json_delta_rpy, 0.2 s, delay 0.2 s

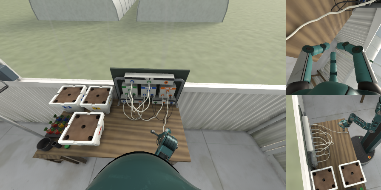R 351 -226 918, 46 -56 -69, 9 -74 66, 23, tips 0 -20 153, 17 10 152, -17 10 152. Base. Camera 108 -8 1640, 67 -7 -74, -10 -100 0

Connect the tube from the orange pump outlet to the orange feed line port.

{"arm": {"position": {"x": 2.4, "y": -0.3, "z": -6.7}, "rotation": {"roll": -1.4, "pitch": 0.0, "yaw": 8.0}}}
